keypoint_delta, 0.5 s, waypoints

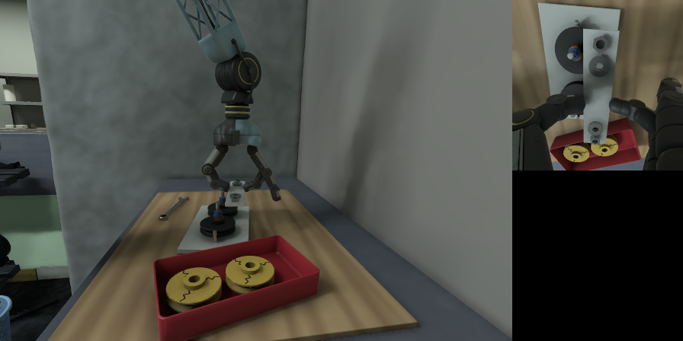R -45 178 595, 0 100 0, 100 0 4, 33, tips 0 -29 159, 30 102 174, 0 26 160, -30 97 176. Camera 299, 1 21 98, 100 -2 0

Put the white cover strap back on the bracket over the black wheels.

R494497508515501502486501500t500516492i500506495m500476487r500500500
